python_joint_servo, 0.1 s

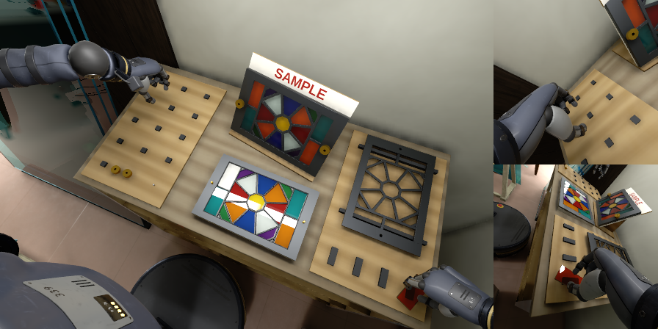R joints 32 73 -30 71 112 -85 -86, 456 -506 43, 0 0 -100, 28 96 0, 7, tips 16 32 124, 16 65 125, 7 44 64, -10 41 58, -21 40 52. L joints 92 68 -97 112 61 -60 52, 550 304 113, 0 0 -100, -100 3 0, 25, tips 15 -19 124, 15 -75 126, 6 -43 74, -10 -40 66, -21 -39 59. Torso joints 672. Base. Camera 270 -194 708, 34 25 -91, 54 -84 -3
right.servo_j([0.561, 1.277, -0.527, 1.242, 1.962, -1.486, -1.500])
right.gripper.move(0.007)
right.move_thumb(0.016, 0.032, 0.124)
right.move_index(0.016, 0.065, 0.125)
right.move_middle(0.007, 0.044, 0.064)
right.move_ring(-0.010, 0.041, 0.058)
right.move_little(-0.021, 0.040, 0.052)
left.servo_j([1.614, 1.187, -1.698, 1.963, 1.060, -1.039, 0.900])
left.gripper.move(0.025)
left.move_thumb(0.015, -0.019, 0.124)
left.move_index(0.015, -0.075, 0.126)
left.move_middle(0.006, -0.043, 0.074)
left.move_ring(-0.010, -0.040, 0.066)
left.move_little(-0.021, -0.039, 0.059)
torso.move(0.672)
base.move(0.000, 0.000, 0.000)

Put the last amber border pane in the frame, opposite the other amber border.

right.servo_j([0.578, 1.288, -0.519, 1.254, 1.964, -1.506, -1.480])
right.gripper.move(0.000)
right.move_thumb(0.016, 0.041, 0.122)
right.move_index(0.017, 0.057, 0.122)
right.move_middle(0.007, 0.045, 0.063)
right.move_ring(-0.011, 0.042, 0.057)
right.move_little(-0.021, 0.041, 0.052)
left.move_middle(0.006, -0.044, 0.074)
left.move_ring(-0.010, -0.041, 0.066)
left.move_little(-0.022, -0.039, 0.059)
